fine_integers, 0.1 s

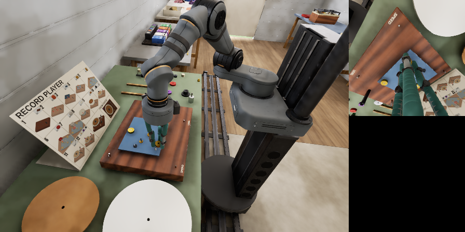R 454 287 121, -1 -1 -100, 11 99 -1, 25. Base. Camera 370 729 651, 5 -75 -66, -99 -12 6
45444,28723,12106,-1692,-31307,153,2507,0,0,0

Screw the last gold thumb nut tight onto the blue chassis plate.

45700,29599,12129,-1179,-31358,22,0,3,-7,0
